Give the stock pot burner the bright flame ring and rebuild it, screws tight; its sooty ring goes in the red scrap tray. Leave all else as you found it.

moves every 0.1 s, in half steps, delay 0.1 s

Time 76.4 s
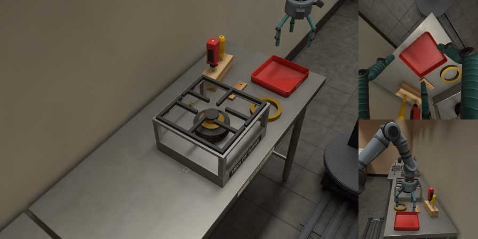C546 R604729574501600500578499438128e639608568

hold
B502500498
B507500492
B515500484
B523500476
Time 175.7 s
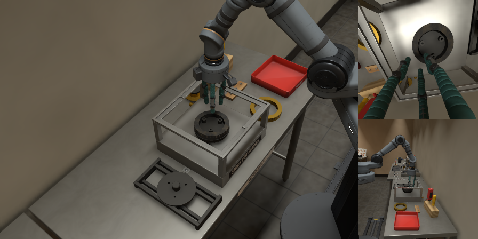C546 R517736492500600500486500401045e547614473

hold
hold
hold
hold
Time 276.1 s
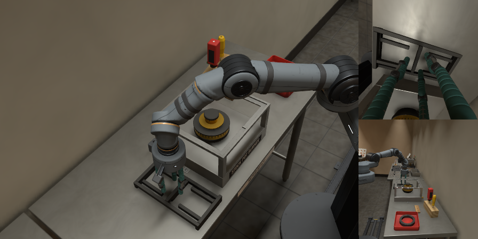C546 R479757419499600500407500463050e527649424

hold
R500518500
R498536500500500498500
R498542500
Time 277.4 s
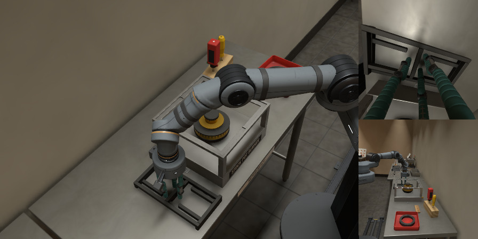C546 R478766419500600500407500463036e525657425

hold
hold
hold
hold
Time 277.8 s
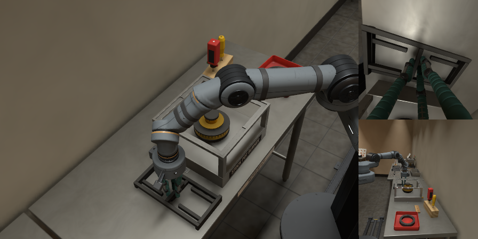C546 R478766419500600500407500463021e525657425

hold
R500476500
R500446500
R498400500
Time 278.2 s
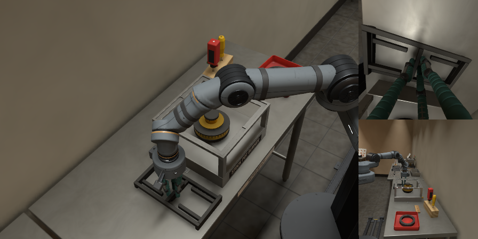C546 R479766420501600500407501463020e525656425

R502362502
R500346502
R504352507
R514372530
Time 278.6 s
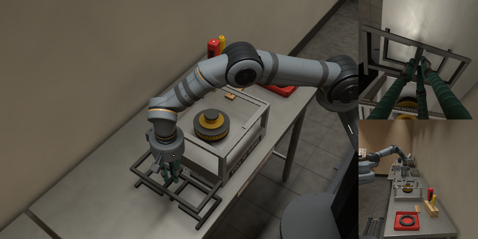C546 R479741420500600500407500463020e530638425

R528392558
R547422591
R559448615
R566468626
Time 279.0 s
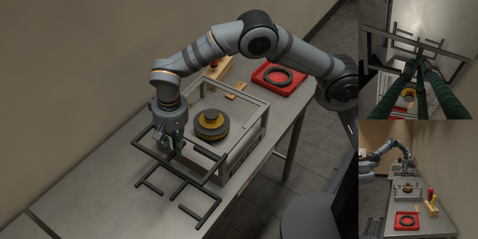C546 R484720430500600500407500463020e538621432

R565478622
R556500605
R545520581e512498540
R525530546
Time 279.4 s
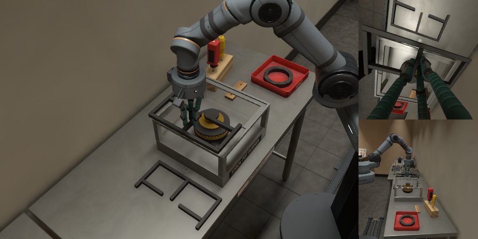C546 R497717455499600499407499463020e547611446

R509528515
R500518500
R500506498
hold
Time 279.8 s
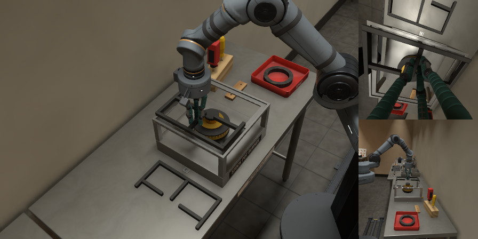C546 R500724461501600500407500463020e545614449

R502494500
hold
hold
R502492500
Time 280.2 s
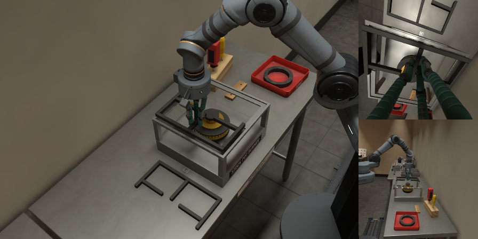C546 R500725461500600500407500463020e545614449

hold
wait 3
R504492499
hold
hold
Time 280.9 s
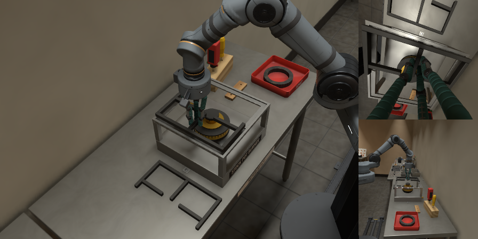C546 R500725461500600500407500463020e545614449

hold
R502500502498500500500
R504508501498500502500
R504512501
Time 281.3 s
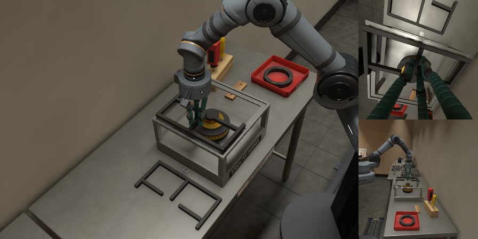C546 R501726461500600499407500463020e545614449

R504510499
R502504500
hold
hold
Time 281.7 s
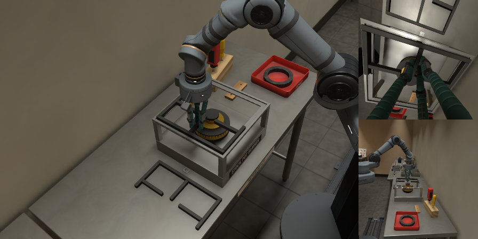C546 R501729461500600499407500463020e544615450

hold
R502500500498500502519
hold
hold
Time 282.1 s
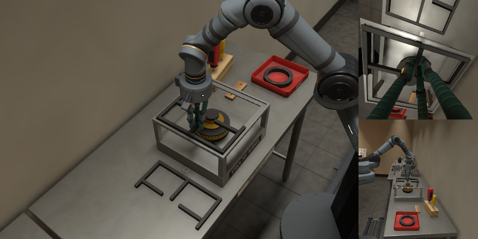C546 R501729461499600499407499463023e544615450

hold
hold
R502500500
R502496500
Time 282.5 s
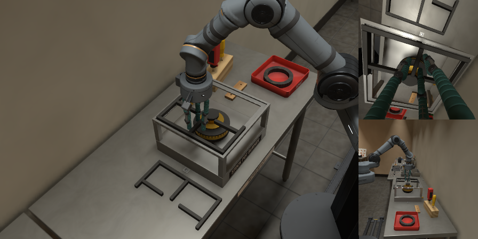C546 R501729461499600499407498463039e544615450

R500478500
R497458496500500500511
R492444481
R484446458
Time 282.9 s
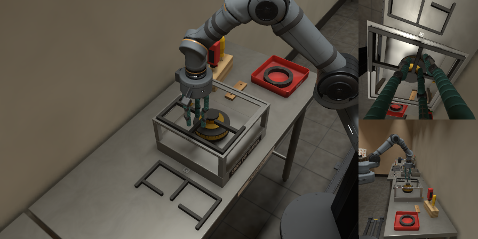C546 R501723461498600499407498463043e546613450

R465472425502500498500
R452504401
R448532394
R451552400
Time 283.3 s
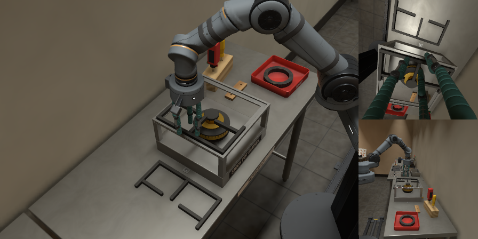C546 R493719444500600499407500463050e545613441

R459576414
R466596431
R474612452
R482618471
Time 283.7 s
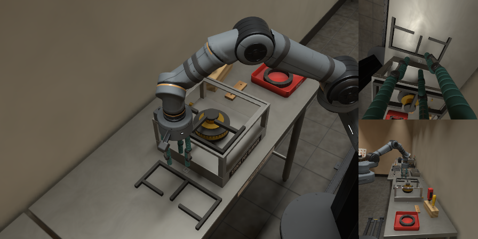C546 R485736427501600500407501463050e535627430

R491608487
R497590496
R498562500
R498538502500500502500
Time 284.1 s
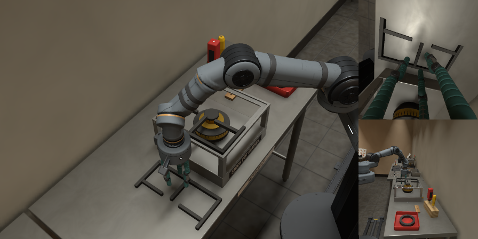C546 R483757424501600500407500463050e528643427

R498520502
R500510502
hold
hold
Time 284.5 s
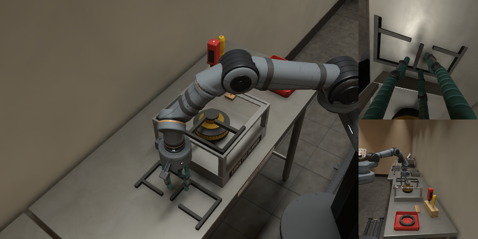C546 R483761425500600500407500463050e527647427

R500500500
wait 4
R498500500
hold
hold
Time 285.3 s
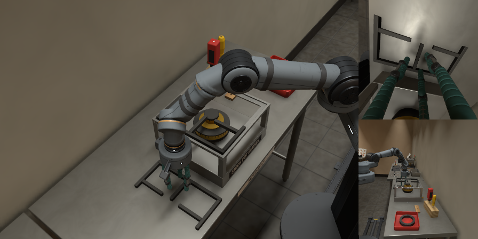C546 R483761425500600500407500463050e527647427

hold
R498518500
R494536501500502500500
R496544501
R498540500
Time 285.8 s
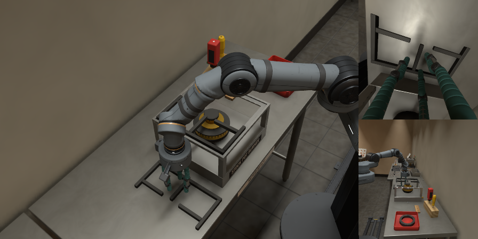C546 R483765425500600500407500464050e526651427

R500524498
hold
hold
R500500500500500500460
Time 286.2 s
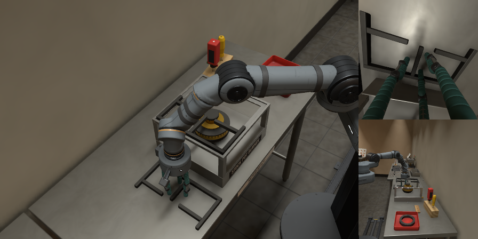C546 R482770425500600500407500464050e525655427

R500500500500500500460
R500500500500500500460
hold
hold
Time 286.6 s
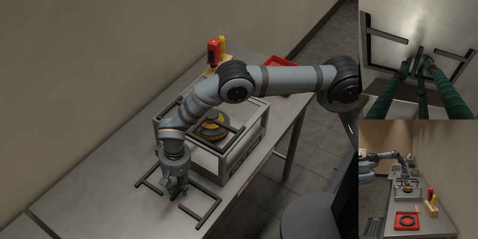C546 R482770425500600500407500464034e525655427

hold
hold
hold
hold
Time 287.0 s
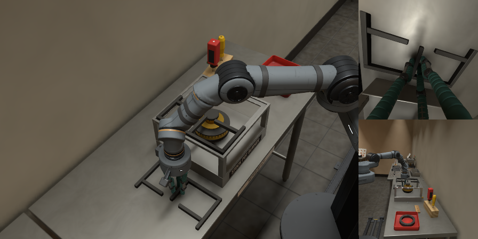C546 R482770425500600500407500464021e525655427

hold
R500480500
R500452500
R496410501
R500374500
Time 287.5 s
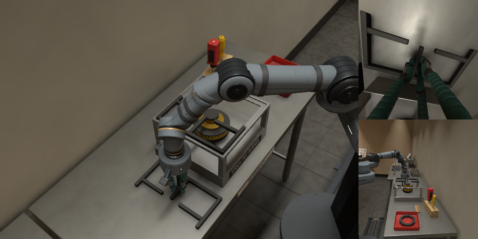C546 R482767425500600500407500464020e526652427

R502360502
R502360502
R506362509
R512366520
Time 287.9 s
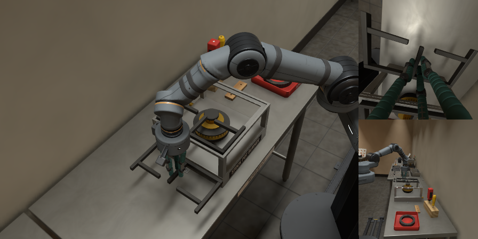C546 R483741425500600500407500464020e532633428

R529378545
R547396570
R560430594500500500500
R566460605
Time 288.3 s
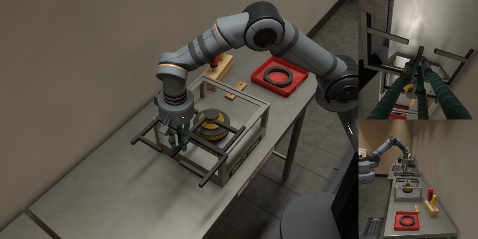C546 R488717433499600500407499464020e542616434

R571486612
R573496612
R573502612
R573502610
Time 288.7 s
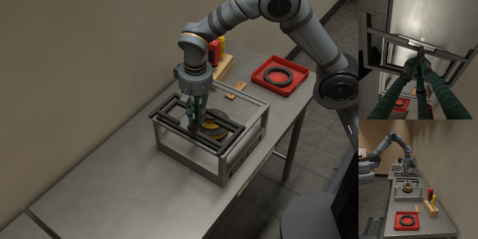C546 R503713456499600500407499463020e552607446

R573502612
R571504610
R568508605
R561512592
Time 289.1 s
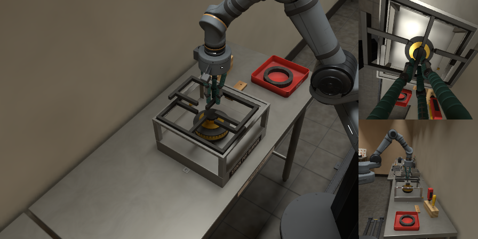C546 R518716480499600499407499463020e559603459

R543516563
R525518534
R510520510502500498500
R502518500
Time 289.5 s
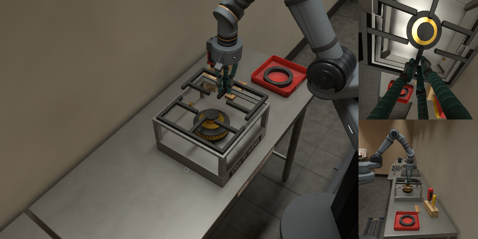C546 R527720494499600499407499464020e561604470

R500512498
R502504500
hold
hold
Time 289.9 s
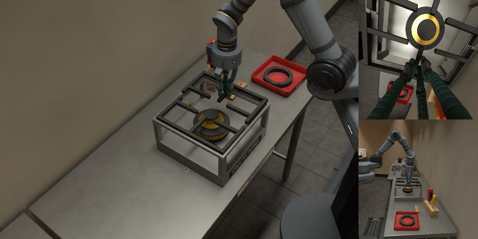C546 R527724494500600500407500463020e559606471

hold
hold
hold
R498498498
R495502497498500500500
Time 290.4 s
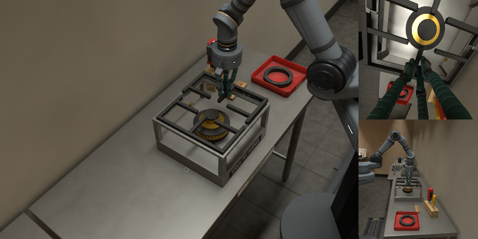C546 R527725494500600500407500463020e559606471

R497506496
R500506500e495510497
R502506500
R502504498
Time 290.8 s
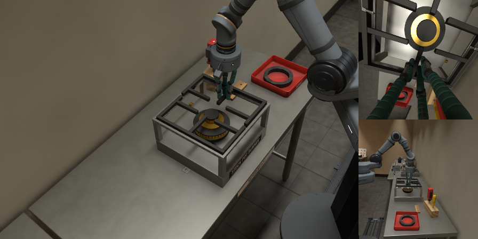C546 R527727494500600499407499463020e557608471

R502500498
R502496500
hold
hold
R500500500500500502519
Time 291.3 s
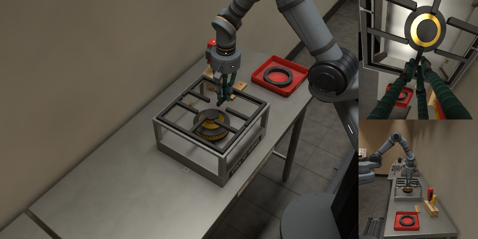C546 R527729494500600499407500463020e556609471

hold
hold
hold
hold
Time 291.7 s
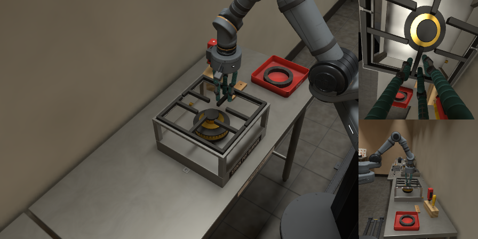C546 R527728494499600499407499463037e557609471

hold
R502496500
R502478500
R502456498
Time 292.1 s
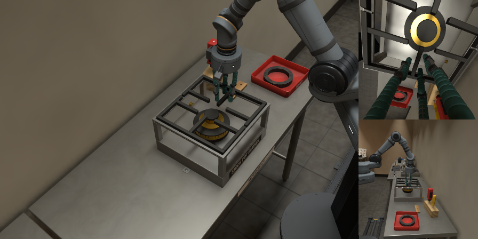C546 R527728494499600499407499463039e557608471

R511434492
R525424481500500500530
R544426465
R558434454500500498500
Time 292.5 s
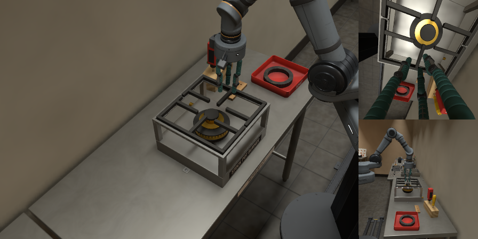C546 R530714491498600500407498464041e564602466

R555450457
R540466467
R521484484
hold
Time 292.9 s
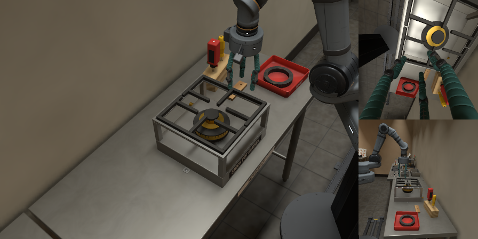C546 R540704483498600500407498463070e578595455

hold
hold
hold
hold
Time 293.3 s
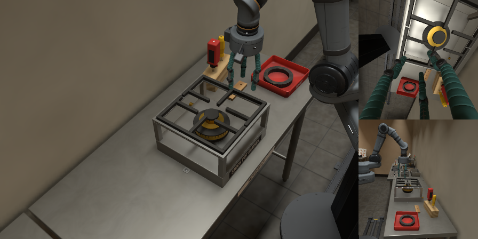C546 R540704483499600499407499464070e578594454

hold
hold
hold
hold
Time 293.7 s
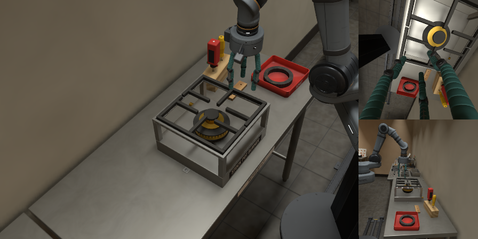C546 R540704483499600499407499464070e578594454

hold
hold
hold
hold
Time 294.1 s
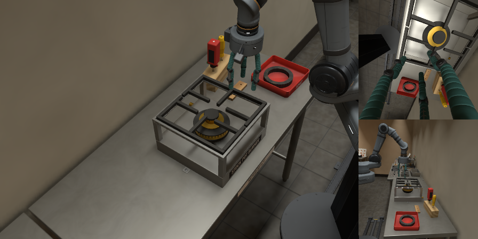C546 R541704483499600499407499464070e578594454

done
